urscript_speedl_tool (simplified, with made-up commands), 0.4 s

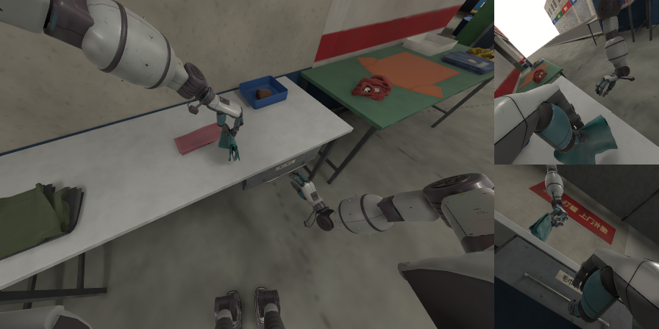R 251 782 453, -43 41 81, -20 -91 36, 30, tips 21 33 153, 30 83 154, 5 83 154. L -65 497 529, 2 100 0, -98 2 -20, 1, tips 23 -41 153, 30 -63 155, 7 -62 154. Base. Head -6 54. Camera 1487, 0 81 58, 100 0 0

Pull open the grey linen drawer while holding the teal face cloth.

right: speedl(in_tool([-0.001, 0.001, 0.008, 0.00, 0.00, 0.00]), a=5)
right: rq_move(191)
right: set_thumb([0.000, 0.000, 0.000])
right: set_index([0.000, 0.000, 0.000])
right: set_middle([0.000, 0.000, 0.000])
left: speedl(in_tool([0.000, 0.000, 0.000, 0.00, 0.00, 0.00]), a=5)
left: rq_move(255)
left: set_thumb([0.000, 0.000, 0.000])
left: set_index([0.000, 0.000, 0.000])
left: set_middle([0.000, 0.000, 0.000])
set_base([0.000, 0.000, 0.000])
set_head([0.00, 0.00])
